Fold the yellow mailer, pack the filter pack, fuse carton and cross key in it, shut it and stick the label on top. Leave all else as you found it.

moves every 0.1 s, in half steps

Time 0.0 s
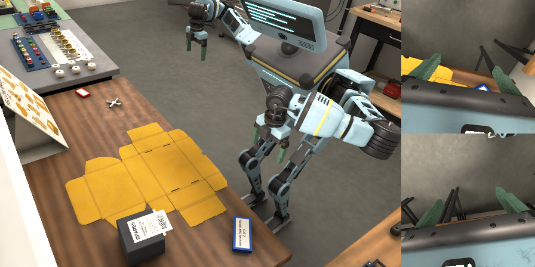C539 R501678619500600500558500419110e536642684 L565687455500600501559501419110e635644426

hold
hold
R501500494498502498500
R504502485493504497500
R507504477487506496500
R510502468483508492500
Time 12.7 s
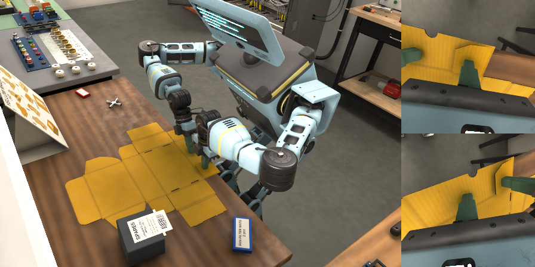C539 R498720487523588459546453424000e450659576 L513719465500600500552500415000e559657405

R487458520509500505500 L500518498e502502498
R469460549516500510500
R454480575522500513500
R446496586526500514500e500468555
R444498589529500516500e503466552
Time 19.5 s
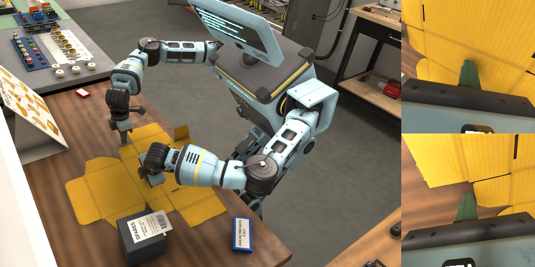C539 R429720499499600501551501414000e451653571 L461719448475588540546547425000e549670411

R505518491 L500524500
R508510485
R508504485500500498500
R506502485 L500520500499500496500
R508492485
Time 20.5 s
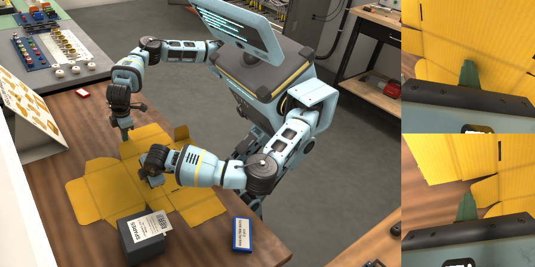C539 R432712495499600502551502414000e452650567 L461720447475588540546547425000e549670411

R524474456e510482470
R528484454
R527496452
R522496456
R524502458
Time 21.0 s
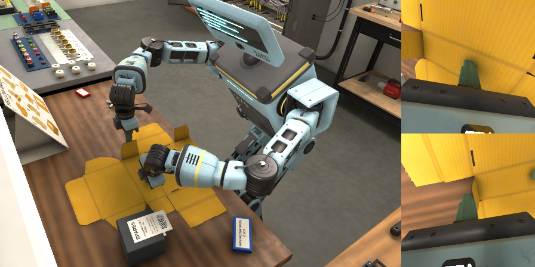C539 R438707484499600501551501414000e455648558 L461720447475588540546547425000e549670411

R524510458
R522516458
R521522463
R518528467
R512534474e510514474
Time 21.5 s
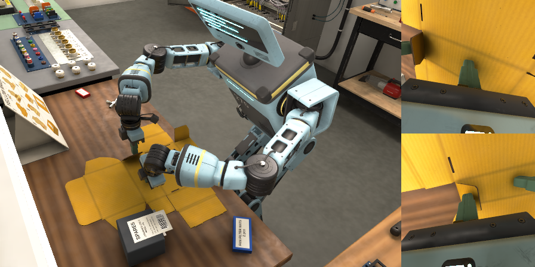C539 R445711473499600501551501414000e459651548 L461720447475588540546547425000e549670411

R509536480e509510479
R506536487
R503534492
R499532496
R498522498 L502502498498500498500
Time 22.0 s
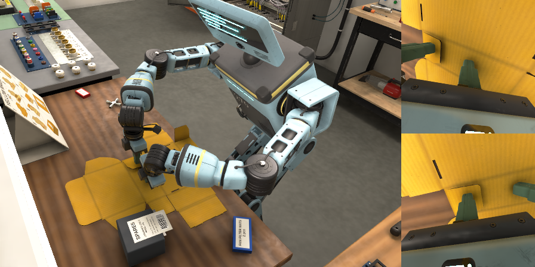C539 R446719470499600500551501414000e460654545 L461720447475588540546547425000e549670411

L507470491495500497500
L520458467491500491500
L535470434482500488500
L548490412476500485500e531466477
L554496408473500484500e527466480
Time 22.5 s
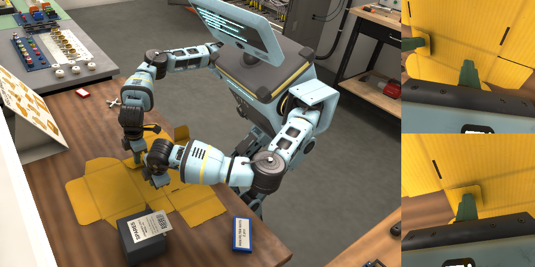C539 R446719470499600500551500414000e460655545 L469713435482594529549534419000e553663408

L554498410473500484500e528472482
L552500408473500484500e528476484
L548512412473500484500
L545532419473500484500
L532546443480500487500
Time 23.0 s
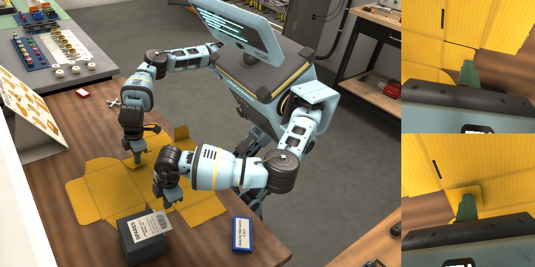C539 R446719470499600500551500414000e460655545 L483716412497600504552505415000e560658404

L511542478491500493500
L494526503
L488512514
L488504516
L490502514500500500500
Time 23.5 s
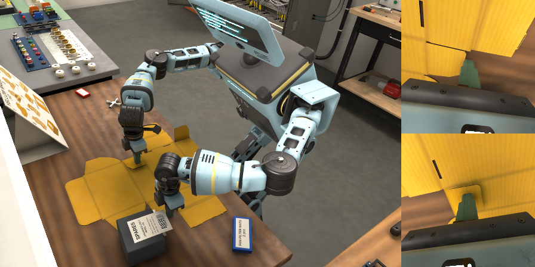C539 R446719470499600500551501414000e460655545 L484721410501600500552499415000e559661404

L490492516
L488476516
R500518498 L486460518e496478503
L485454522e493474505
L482460529e489480508
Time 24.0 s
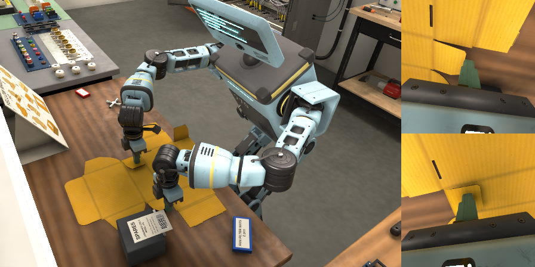C539 R446719470499600501551501414000e460655545 L483714412501600499553498415000e558657405

L477466536e480480513
L474476542e476488516
L470484547
L469498549
L472498542
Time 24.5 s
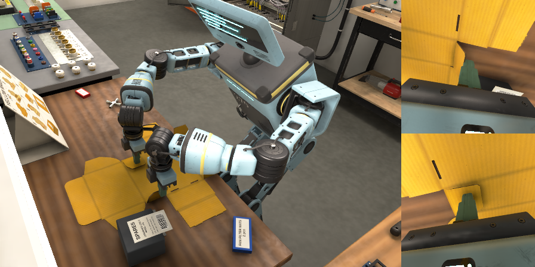C539 R446719470499600500551501414000e460654545 L477707422501600500552499415000e552653409

L473502540
L473510540
L475516540
L477522536
L480528529
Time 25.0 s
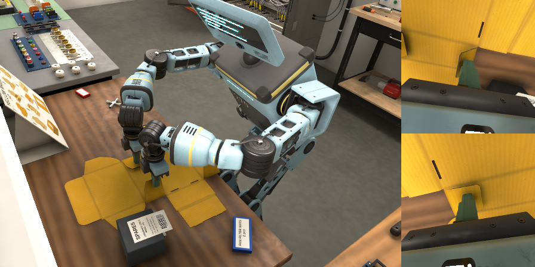C539 R446719470499600500551501414000e460654545 L470710433500600500552500415000e544655415

L483534525e484508514
L486536518
L490536512
L493534505
L498530500
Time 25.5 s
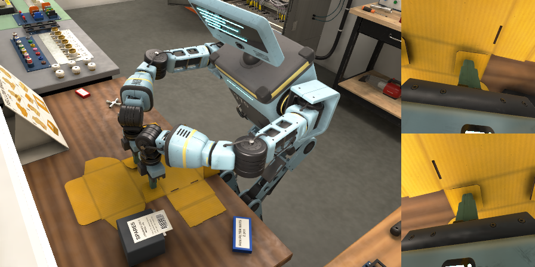C539 R446719470499600500551501414000e460654545 L467718438500600500552500415000e541659418

L500524498
hold
L500518498
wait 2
R502494498 L500494498
R502466498 L500466498
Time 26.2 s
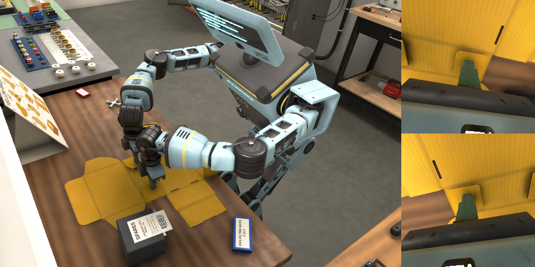C539 R446718470499600501551501414000e460654545 L467718437500600500552500415000e541659418

R500420498 L500420498
R504390501500496500510e507442503 L507392503500504500511e502444502
R516412502496478501508e504450512 L526408510500522500500e515448492
R528452498492456501508 L551444519500544500527
R538490499490436503500 L574478526500564498500
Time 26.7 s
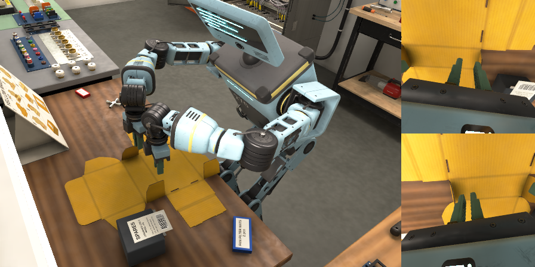C539 R450698470499600497569498428013e460644547 L475697440500600500532500405027e545649415

R548506497488424504509 L587494530500576498519
R552516499488420502500e489512520 L594502533500582500500e553502462
R552518499488420502508e490510516 L594504535502582500519e552502466
R555518500488418502500e490516516 L594504535502582498500e550502471
R555518500488418502508e492520511 L594504535502582498519
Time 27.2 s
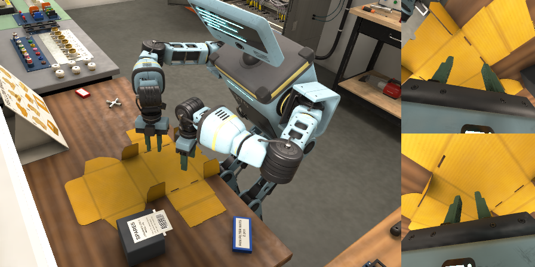C539 R465703469503599487600497496035e457647553 L500698450500600500457500410067e559649405

R552516499486420504500e493518509 L594504535500582498500
R550516499488424504504 L592504533500580498510
R542512500490438501500 L572504526502564498500
R530510500494458501500 L549504519502542498500
R514506500498478500500 L524502511500522498500
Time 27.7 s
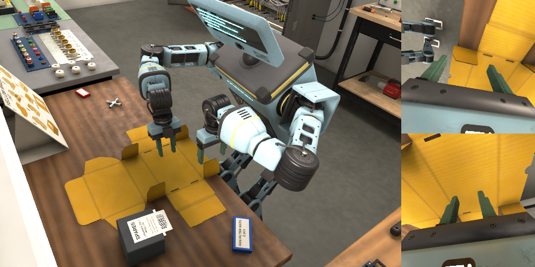C539 R476706469509598483587501550041e456652554 L519698457500600500415500447084e569651400

hold
L500500500
hold
R500502500 L500504500
R498516500 L500522500
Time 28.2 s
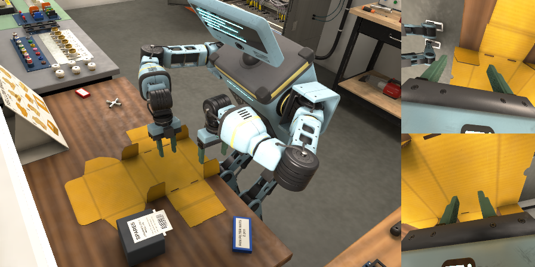C539 R476706469510598483586500551041e456652554 L519699457500600500415500448084e569651400

R498534500 L500546502
R498552502498500500500 L500568502502498500500
R498558502e498524502 L498576502502498502500e503536495
R498546500 L500550502
R498530500
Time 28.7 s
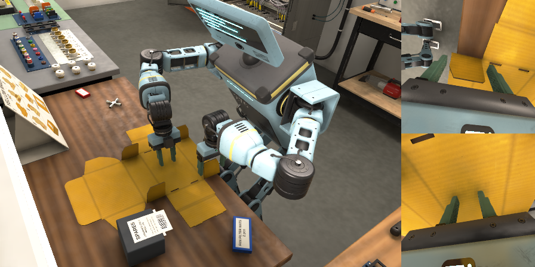C539 R475719469510598482586501551041e455658554 L519714458500600500415500447084e569658400

R500524500
R500522500 L498500498
R500522500 L493502495
R500528500 L486502490
R500530500 L482488488
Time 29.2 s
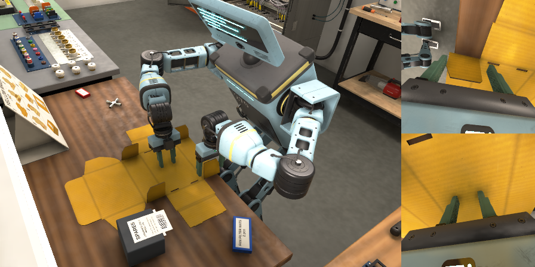C539 R475721470509598482586502551040e455660554 L517713457500600500415500447084e569659400

L482474488
L475466483
L469464478
R502530500502498500500 L460466473
L456472472
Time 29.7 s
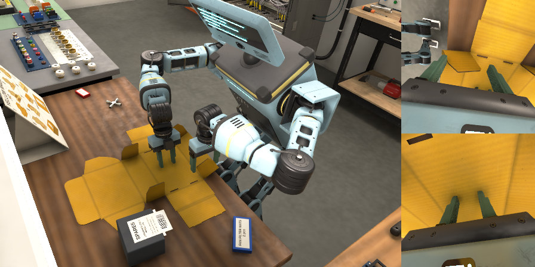C539 R475721469509598482586502551040e455660554 L511704453501600501415501447085e567655401

L451480469
L449488467e483490508
L449498465e483494508
L449506467e483496508
L455514470e483500508
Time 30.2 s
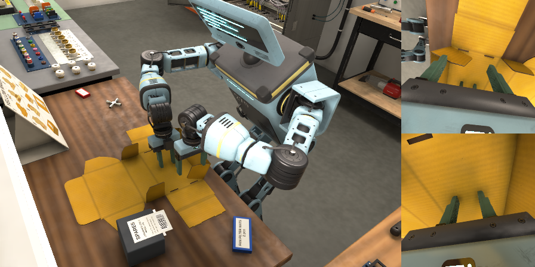C539 R475721469509598482586502551040e455660554 L499702445501600501415501447085e563653403

L464520475e487508506
L473528480
R502524502 L480534485
R502488502 L491530491
R500448502 L497526496
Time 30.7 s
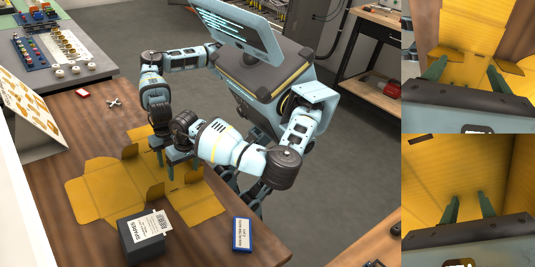C539 R475719470509598483586501552041e455659554 L494704441501600502415502447084e560654404

R500410498e501452504
R504406501e503444504 L502522500496500503500
R518424510
R536448523
R558474536
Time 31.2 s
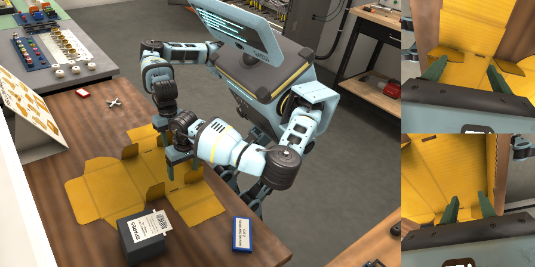C539 R481699473509598482586501552041e455648556 L494704441501600502415502447084e560654404

R568500541
R551536531e495506511
R524566515
R502586500
R491588491
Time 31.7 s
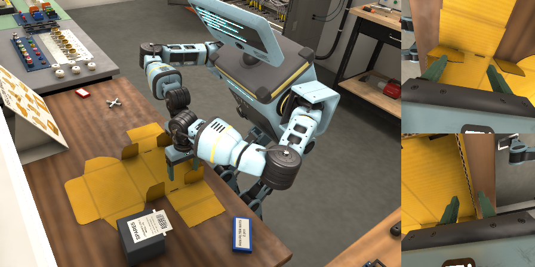C539 R490713478510598482586501552041e454653558 L494704441501600502415502447084e560654404

R489566492
R495538497
R500522498
R500520498 L502516498
R498522500e500504500 L497488496
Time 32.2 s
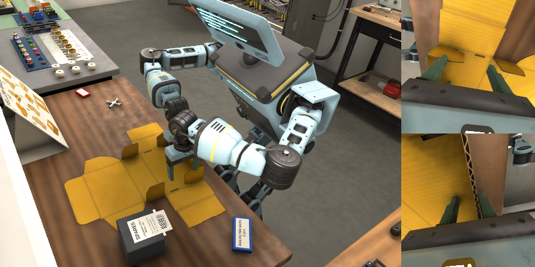C539 R489721478509598482585502552040e454659558 L494704442502600502415502447084e560654404

R498528500 L488460490
R498528500 L460460471
L433486457
L420502447
L422506448e452498531
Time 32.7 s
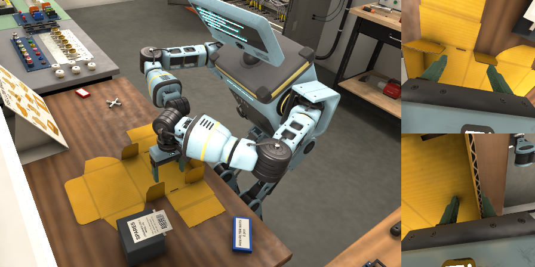C539 R489721478508598481585503552041e454658558 L480698432500600501415501447084e553652408

L438506458e462492528
L458506472e473496520
L477504483
hold
L495502497
hold
